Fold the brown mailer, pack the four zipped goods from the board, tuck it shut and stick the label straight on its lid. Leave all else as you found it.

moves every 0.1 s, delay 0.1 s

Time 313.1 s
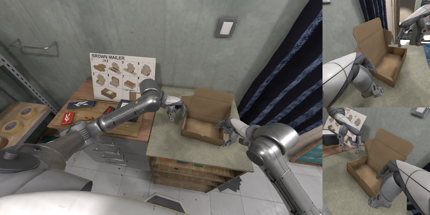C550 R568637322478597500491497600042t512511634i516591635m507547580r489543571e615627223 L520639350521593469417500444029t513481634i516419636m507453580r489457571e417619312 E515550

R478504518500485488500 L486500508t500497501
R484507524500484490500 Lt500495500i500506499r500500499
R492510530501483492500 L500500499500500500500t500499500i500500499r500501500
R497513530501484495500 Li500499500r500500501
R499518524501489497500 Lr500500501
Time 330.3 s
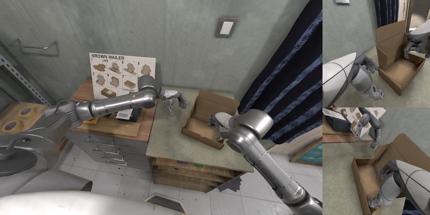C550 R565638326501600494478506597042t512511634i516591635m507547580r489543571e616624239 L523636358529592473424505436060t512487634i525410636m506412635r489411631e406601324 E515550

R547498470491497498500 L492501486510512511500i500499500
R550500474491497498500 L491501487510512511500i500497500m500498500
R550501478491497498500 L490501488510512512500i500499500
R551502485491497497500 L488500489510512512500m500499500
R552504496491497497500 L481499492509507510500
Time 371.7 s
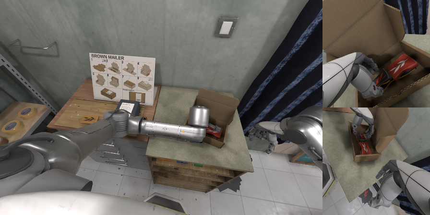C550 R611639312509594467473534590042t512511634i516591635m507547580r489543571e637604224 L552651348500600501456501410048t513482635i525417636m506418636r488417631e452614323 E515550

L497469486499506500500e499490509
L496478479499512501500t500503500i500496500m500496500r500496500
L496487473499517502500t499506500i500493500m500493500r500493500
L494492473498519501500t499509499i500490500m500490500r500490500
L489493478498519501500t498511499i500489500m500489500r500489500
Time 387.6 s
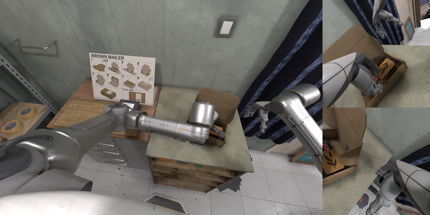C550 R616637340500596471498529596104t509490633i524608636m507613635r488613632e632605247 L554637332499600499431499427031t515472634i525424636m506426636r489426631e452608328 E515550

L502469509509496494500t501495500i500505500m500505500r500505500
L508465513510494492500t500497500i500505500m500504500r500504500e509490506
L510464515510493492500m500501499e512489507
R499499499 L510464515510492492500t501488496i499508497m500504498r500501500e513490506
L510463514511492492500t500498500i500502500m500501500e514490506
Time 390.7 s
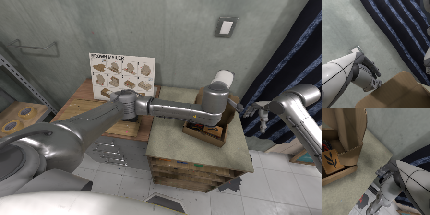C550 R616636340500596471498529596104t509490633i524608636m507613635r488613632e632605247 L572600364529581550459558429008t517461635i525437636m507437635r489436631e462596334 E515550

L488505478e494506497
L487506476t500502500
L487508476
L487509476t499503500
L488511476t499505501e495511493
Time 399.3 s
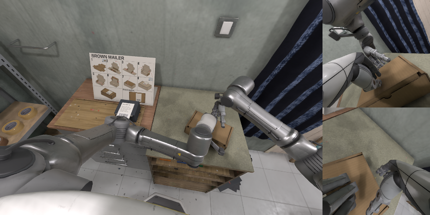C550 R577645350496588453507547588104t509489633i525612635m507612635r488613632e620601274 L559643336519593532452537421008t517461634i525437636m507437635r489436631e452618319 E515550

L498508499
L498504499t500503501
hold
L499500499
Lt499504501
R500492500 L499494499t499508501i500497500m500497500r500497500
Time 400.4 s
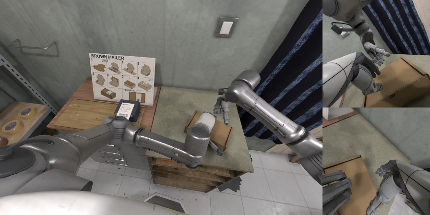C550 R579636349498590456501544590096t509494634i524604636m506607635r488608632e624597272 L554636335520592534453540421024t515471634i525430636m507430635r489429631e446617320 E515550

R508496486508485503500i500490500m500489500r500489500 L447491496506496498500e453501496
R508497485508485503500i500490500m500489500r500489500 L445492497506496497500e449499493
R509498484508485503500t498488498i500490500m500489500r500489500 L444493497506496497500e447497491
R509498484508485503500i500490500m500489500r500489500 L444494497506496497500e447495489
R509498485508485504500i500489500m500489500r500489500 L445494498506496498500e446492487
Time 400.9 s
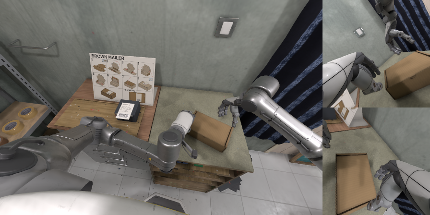C550 R584635343503595470474529592077t510496634i524588636m506590635r488591632e634597258 L527631335523587545460550423023t515469634i525430636m507430635r489429631e419617316 E515550

R509498485508485504500i500489500m500489500r500489500 L445495498506496498500e445488484
R510498485508485503500i500494500m500490500r500493500 L445497497506496498500e444484482
R510498484508485503500i500495500m500495500r500494500 L445499497505496498500e445480480
R510499484508485504500t500507502i500496499m500499500r500496500 L445500498504495498500e446477478
R510499484508485504500t501523503i499488497m500497499 L445501498503494499500e449473477
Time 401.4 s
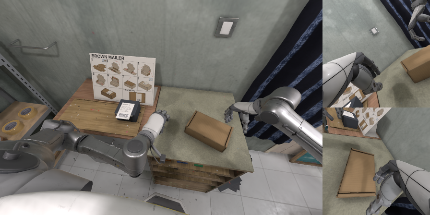C550 R589634336504599485449515585070t509490633i524577636m506576635r489578632e640595246 L501629334523581554467559426023t515469634i525430636m507430635r489429631e395610309 E515550

R510499484508485503500t501505501i500499500m500499500 L446502498503494499500e452470476
R511498485508485503500t500502499 L446504498503495499500e455465476
R509499488506489503500t500498498 L446506498503495500500e459462476
R504499494t501505499 L446506499503494500500e464461477
R500499498500499500500t501509500 L446506499503494499500e469459479
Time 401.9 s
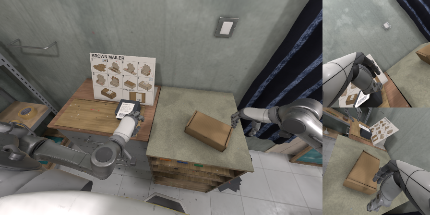C550 R595634329499600500428499569057t511501634i524574636m506575635r489576632e645591232 L469631334519577561476564427023t515469634i525430636m507430635r489429631e366588293 E515550

Rt502510500 L446506499503494499500
R500499500500500500500t502510500 L454511503504494499500
Rt502511500 L468518509507494499500
R500500499t502511500 L484524515509494499500
Rt502511500 L496526518510495499500
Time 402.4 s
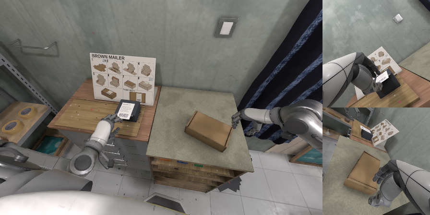C550 R595634330499600500428499569044t513515634i524574636m506575635r489576632e645590232 L447636337515572568485570430023t515469634i525430636m507430635r489429631e359577286 E515550

Rt501506500 L502520515508496499500e513527506
Rt500504500i500499500m500499500 L502509506
Rt501518496i500491498m500494499
Rt500502500i500501500m500499500
Rm500501500
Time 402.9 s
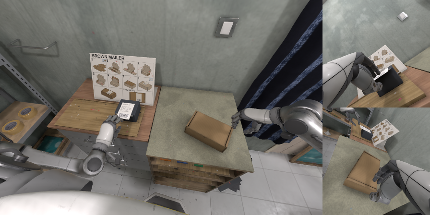C550 R595634329500600500428499569029t515527634i524572635m506574635r489576632e645590232 L446644342512564576490577437023t515469634i525430636m507430635r489429631e363587287 E515550

L500500500
L500500500
R501500499
hold
hold
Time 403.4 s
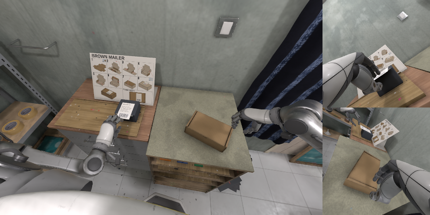C550 R595634329500600500428499569032t515526634i524575636m506575635r489576632e645590232 L446644343512564576490577437023t515469634i525430636m507430635r489429631e363587287 E515550

hold
hold
L501500507
L502500515
L503499518
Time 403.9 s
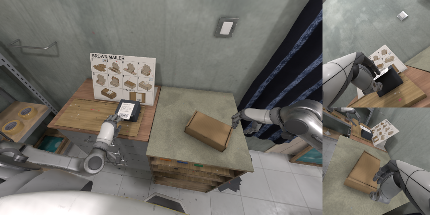C550 R595634329500600500428499569032t515526634i524575636m506575635r489576632e645590232 L446644345512564576490577437023t515469634i525430636m507430635r489429631e363587288 E515550

L503499518
L503499518
L503499516
L502499509
L500499503
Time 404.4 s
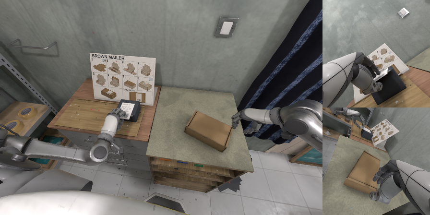C550 R595634329500600500428499569032t515526634i524575636m506575635r489576632e645590232 L448644354512564576490577437023t515469634i525430636m507430635r489429631e365587291 E515550

hold
Lt500498500i500503500m500501500r500502500
Lt501494500i500507500m500505500r500505500
hold
Lt501495500i500507499m500505500r500505500
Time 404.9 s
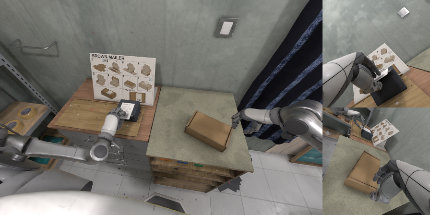C550 R595634329500600500428499569032t515526634i524575636m506575635r489576632e645590232 L448644355512564576490577437016t516466635i525434636m507432635r489432631e365587292 E515550

Lt501495500i500507499m500505500r500505500
Lt501495500i500506500m500505500r500505500
Lt501495500i499505500m500505500r500505500
Lt500500499i499499500m500505500r500505500
Lt500497499i499503499m500501500r500506500
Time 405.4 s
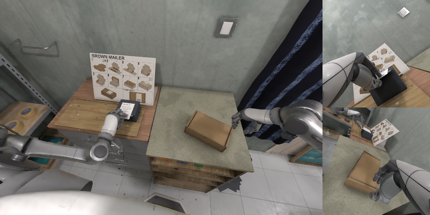C550 R595634329500600500428499569032t515526634i524575636m506575635r489576632e645590232 L448644355512564576490577437006t516461635i525440636m507439636r489440631e365587292 E515550

Lt501491497i499507498m499502499r500506500
hold
L500500499t501490497m500503498r500502499
Lt501490498r500503499
Lt501491498i498507498m500502499
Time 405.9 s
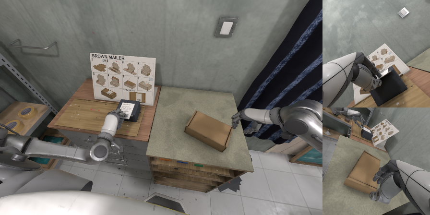C550 R595634329500600500428499569032t515526634i524575636m506575635r489576632e645591232 L448644355512564576490577437003t517460634i525441636m507440635r489444632e365587292 E515550

Lt501490497i498508497
L500500499t501489496i498509496r500504498
L500495499t501488496m500503499
L500490498t501488496i498510496r500505498e498493503
L500483497t500489496i498511496m500503499e497489504
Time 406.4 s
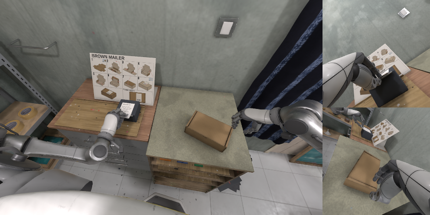C550 R595634329499600500428499569032t515526634i524575636m506575635r489576632e645590232 L448642355512564576490577437000t517457634i525442636m506441635r489444632e365587291 E515550

R500499498 L500477496t500489496r500505498e495487501
L500473495t500489496i498511496m500504498r500502499e494484501
L501471495499500500500t499489496
L507467496498500500500t499489496
L516466495497501500500t499489496
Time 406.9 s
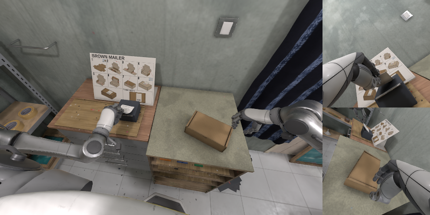C550 R595634329500600500428499569032t515526634i524575636m506575635r489576632e645590232 L448629353512565575489576436000t518455633i524444635m507441635r489449630e362579292 E515550

L532474494497503501500t499489496e510508514
L547484495498505501500t499489496e522527522
L555489496499506500500t499489496e531537526
L556490496499506500500t499489496e537538527
L556490495499506500500t498489496e542536527
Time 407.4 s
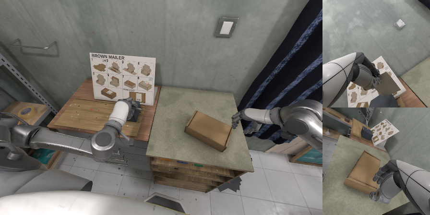C550 R595634329500600500428500569032t515526634i524575636m506575635r489576632e645590232 L470619351516569571484573433000t518455633i524444635m507441635r489449630e369586300 E515550

L555490494499506500500t498489496e546532527
L555491494499505500500t498489496e549529527
L555493495498505500500t498489496e552526525
L556495495498506500500t498489496e553523522
L556496494498506500500t498489496e554519520
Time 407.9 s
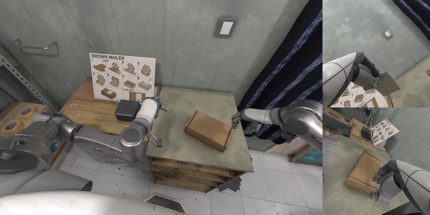C550 R595634329500600500428500569032t515526634i524575636m506575635r489576632e645590232 L503615348523571566476570433000t518455633i524444635m507441635r489449630e400606316 E515550

L555498494500505500500t497489496e554516517
L554499494501505499500t497489496e552513513
L554501493501505499500t497489496e551511510
L554502493502505499500t497489496e550508508
L554503493502505499500t497489496e548506505
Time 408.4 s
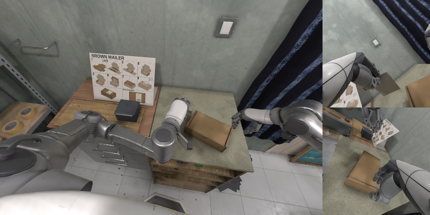C550 R595634329500600500428499569032t515526634i524575636m506575635r489576632e645590231 L530615345528571565471571435000t518455633i524444635m507441635r489449630e423613322 E515550

L554505493502505498500t497489496e546504502
L554506493502505498500t497489496e545502501
L553506494502505499500t496489496e545501499
L553506494501505499500t496489496e544499497
L549506494501505498500t496489496e540497496
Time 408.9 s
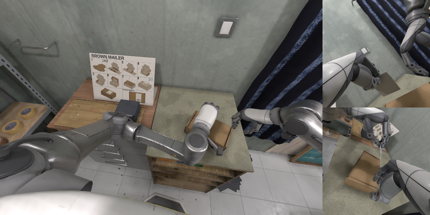C550 R595634329499600500428499569032t515526634i524575636m506575635r489576632e644590231 L560618342534568565467574441000t518455633i524444635m507441635r489449630e450615323 E515550

L530504495t496489496e524498498
L509501498t496489496
Lt496489496
Lt495489496
Lt495489496
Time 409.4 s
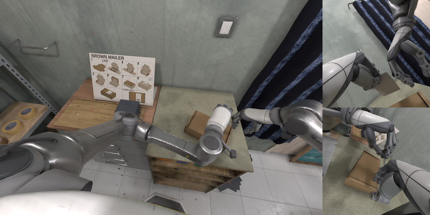C550 R594634329499600500428499569032t515526634i524575636m506575635r489576632e644590232 L571619340538567564466574442000t518455633i524444635m507441635r489449630e461614321 E515550

Lt495489496
L499504499t495489496
L499512499500501500500t495489496
L497517497t495490496
L495518494t494490496
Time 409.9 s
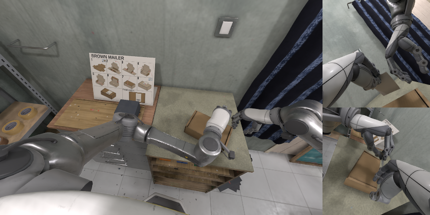C550 R594634329499600500428499569032t515526634i524575636m506575635r489576632e644590232 L571623340538567564465574443000t518455633i524444635m507441635r489449630e460615321 E515550

L494516491t494490496
L492514488t494490496e496505495
L491513487t494489496
L491514488t494489496
L491515489t494489496
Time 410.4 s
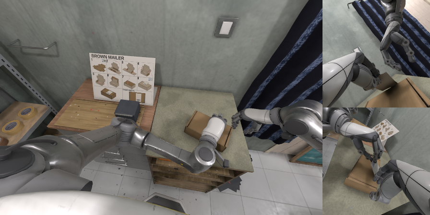C550 R594634329499600500428499569032t515526634i524575636m506575635r489576632e644590232 L568632335538567564466574443000t518455633i524444635m507441635r489449630e457619317 E515550

L492515490t494489496
R496501501 L493515491t494489496
R490504504 L495513494t494489496e498503497
R486507507 L496511496t494489496e499501499
R484507509 L497511496t494489496
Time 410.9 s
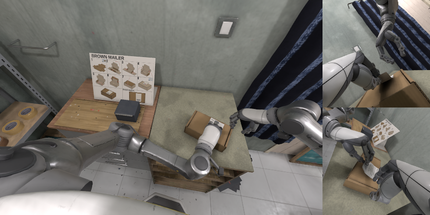C550 R592635331499600500428499569032t515526634i524575636m506575635r489576632e644592233 L565640331538567564466575443000t518455633i524444635m507441635r489449630e454623314 E515550

R487506506 L497509496t494489496
R493502502 Lt494489496
Lt494489496
Lt494489496
Lt494489496m499503499
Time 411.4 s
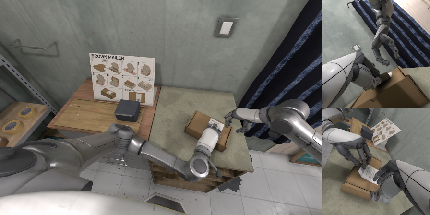C550 R588638333499600500428499569032t515526634i524575636m506575635r489576632e641595236 L565643330538567564466574443000t518455633i524444635m507441635r489448630e454624312 E515550

L499499500t494489496
Lt494489496
R498498499 Lt494489496
R497498499 Lt494489496
Lt494489496
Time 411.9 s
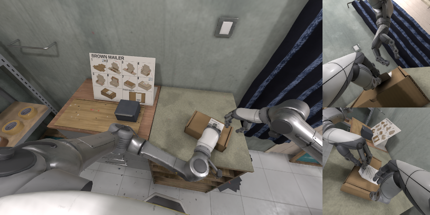C550 R588638333499600500428499569032t515526634i524575636m506575635r489576632e641595236 L565643330538567564465574443000t518455633i524444635m506441635r489448630e454624312 E515550

Lt494489496
R499499500 Lt494489496
R497499501 Lt494489496
R487499507 Lt494489496
R477500514 L499499500t494489496
R472500518 Lt494489496
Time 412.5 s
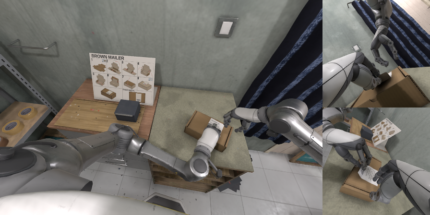C550 R585638335499600500428499569032t515526634i524575636m506575635r489575632e639598242 L565643330538567564465574443000t518455633i524444635m506441635r489448630e454624313 E515550

R472501518 Lt494489496
R477505514 Lt494489496
R483509509 Lt494489496
R490512504 Lt494489496
R496514500 Lt495492497i499507497
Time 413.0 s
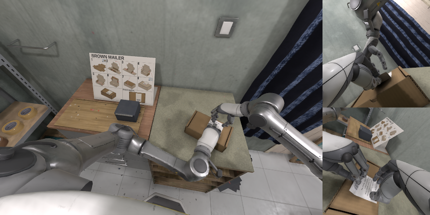C550 R574640342499600500428500569032t515526634i524575636m506575635r489575632e633602250 L565643330538567564466574443000t518455633i524444635m506441635r489448630e454624312 E515550

R499512499 Lt498497499i500503499m500501500
R499508499 Lt500501500i500499500m500499500
R499506499 L499499500500501500500r500499500
R499505499 L500498500t500501500i499499500m500499500r500498500
R499507499 L500498500500502500500t500502500i500499500m500498500r500498500
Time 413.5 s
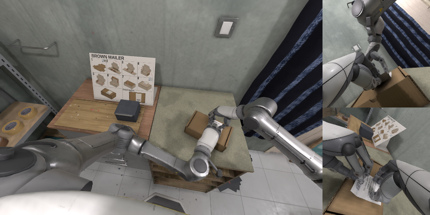C550 R573646343499600500428499569032t515526634i524575635m506574635r489575632e632605249 L565643330538567564465574443000t518456633i525443636m506441635r489448630e454623313 E515550

R499509499i501501500 L500498501t499503500i500497500m500496500r500496500
Rt500501500m500501501 L500498501500502500500t499507500i500492500m500493500r500491501
R500509499 L500497501500502500500t499508500i500492500r500488501
Rm500502501 L500497500500502500500t499508500r500490501
L500498501499501500500t499506500r500494500
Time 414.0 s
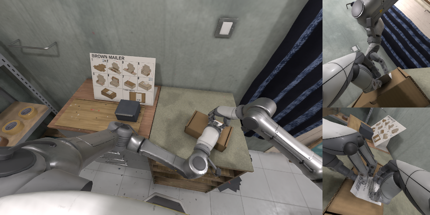C550 R573646344500600501428499569032t514526634i525574635m506574635r489575632e632605250 L566642331540567562463574444013t516465634i524436635m506434635r489439631e454622315 E515550

L499498501494501504500
Rt500502500m500502502 L499499501488501508500t500501500i500499500r500499500e501495505
L499499501484500510500
L499498500483500511500t500498500
Ri500502501m500503502 L499498500484500511500e508494506
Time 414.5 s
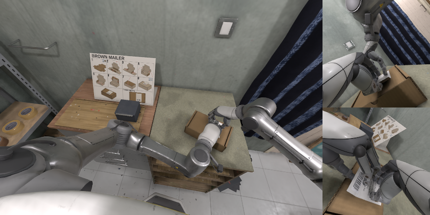C550 R573646344500600501428499569032t514526634i525574635m507574635r489575632e632605250 L566643331533581548455558433020t515470634i524433636m506433635r489433631e454621317 E515550

L499498499484500511500t500499500
L499499499483500511500t500499500
L498498497484500511500
Rt500503500m500504502 L495497493490500507500e507495504
L493496488t499503501e500499502
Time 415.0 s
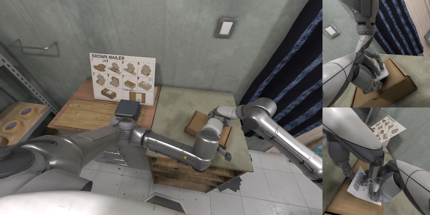C550 R573646344499600501428499569032t514526634i525574635m507574635r489575632e632605250 L565644330517595525447530421015t516464634i524433636m506433635r489433631e458618318 E515550

Ri499503500 L490497487t500501500
Rm500504503 L491498489t500499500
L495499494
Rm500505503 L498500498
Ri501500500
